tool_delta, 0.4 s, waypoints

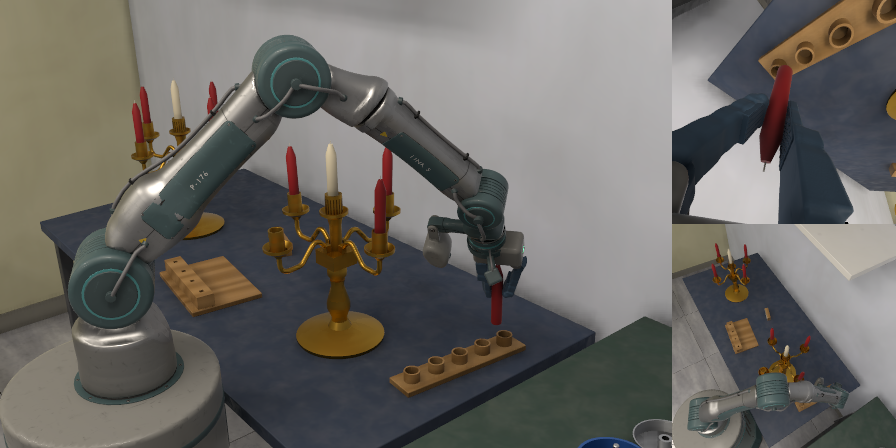R 259 693 1316, 17 88 44, -94 1 34, 19. Base. Camera 841, -2 39 92, 100 5 0

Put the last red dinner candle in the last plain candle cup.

R568571392500500500481
